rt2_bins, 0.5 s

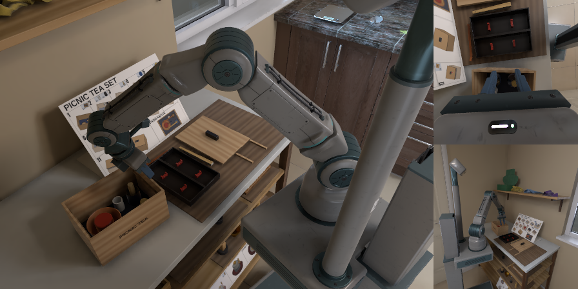R 452 341 167, 6 -35 -94, -98 -18 0, 39. Base. Camera -226 583 892, 59 -44 -68, -62 -78 -3

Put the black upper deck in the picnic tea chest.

0 130 100 129 112 125 197 173 128 128 128
